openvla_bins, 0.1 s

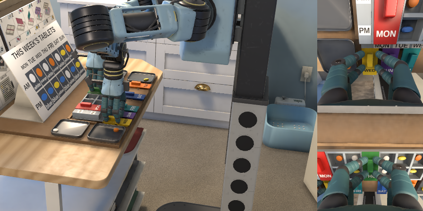R -211 -64 1620, -3 90 43, 18 -42 89, 8, tips 19 -12 130, 19 13 130, -19 12 130, -19 -11 130. L -142 31 1481, -3 90 43, 19 -42 89, 22, tips 19 19 131, 19 -19 131, -19 -19 131, -19 19 131. Base. Camera 1492, 3 -90 -43

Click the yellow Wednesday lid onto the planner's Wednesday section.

128 131 129 128 128 128 0 128 128 128 128 128 128 128 128 128 128 128 128 128 128 128 128 128 128 50 128 128 128 128 128 128 128 128 128 128 128 128 128 128 128
